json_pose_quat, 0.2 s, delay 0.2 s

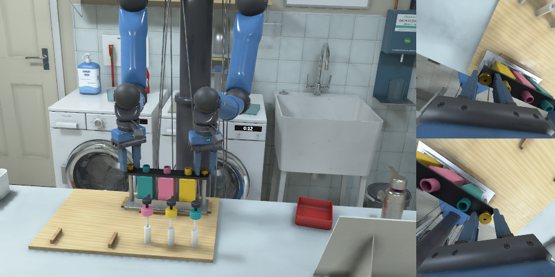R 495 -138 148, 0 1 -100, 70 -72 -1, 35. L 495 94 149, 0 0 -100, 29 -96 0, 35. Base. Camera 1687 179 698, -93 -6 -35, -8 100 3
{"right": {"position": [0.495, -0.138, 0.148], "rotation": [0.003, -0.926, -0.377, 0.000], "gripper": 0.035}, "left": {"position": [0.495, 0.094, 0.149], "rotation": [0.001, 0.989, 0.149, 0.000], "gripper": 0.035}, "base": [0.000, 0.000, 0.000]}

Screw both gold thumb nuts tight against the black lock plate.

{"right": {"position": [0.494, -0.138, 0.149], "rotation": [0.003, -0.661, -0.751, 0.001]}, "left": {"rotation": [0.001, 0.819, 0.573, 0.001]}}
